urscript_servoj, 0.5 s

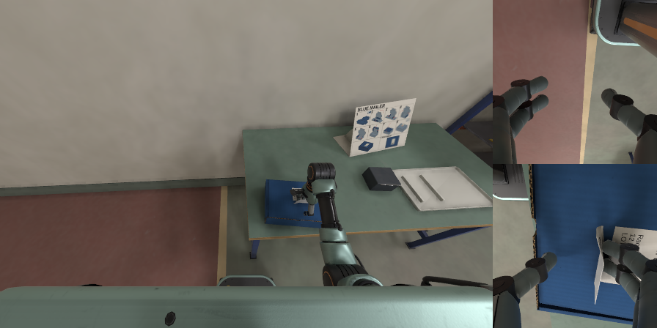R joints 7 3 99 3 -112 -3, 430 -255 904, -9 0 -100, 99 7 -9, 49, tips 0 -29 146, 12 38 147, -12 37 147. L joints -64 8 91 8 -40 90, -144 288 701, -24 0 -97, 0 -100 0, 60, tips 0 39 145, 12 -38 147, -12 -38 147. Torso joints 840. Base. Head 0 52. Camera 125 1 1596, 62 0 -78, 0 -100 0
servoj([0.1301, 0.0567, 1.7306, 0.0554, -1.9530, -0.0604]) # right
rq_move(156) # right
set_thumb([0.000, -0.029, 0.146]) # right
set_index([0.012, 0.038, 0.147]) # right
set_middle([-0.012, 0.037, 0.147]) # right
servoj([-1.1204, 0.1437, 1.5841, 0.1413, -0.7067, 1.5733]) # left
rq_move(134) # left
set_thumb([0.000, 0.039, 0.145]) # left
set_index([0.012, -0.038, 0.147]) # left
set_middle([-0.012, -0.038, 0.147]) # left
set_torso([0.840])
set_base([0.000, 0.000, 0.0000])
set_head([-0.0003, 0.8996])

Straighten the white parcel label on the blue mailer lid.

servoj([0.1465, 0.0453, 1.7242, 0.0490, -1.9029, 0.0292]) # right
rq_move(186) # right
set_thumb([0.000, -0.025, 0.146]) # right
set_index([0.012, 0.027, 0.146]) # right
set_middle([-0.012, 0.026, 0.146]) # right
set_thumb([0.000, 0.039, 0.146]) # left
set_base([0.000, 0.000, 0.0002])
set_head([-0.0022, 0.8994])
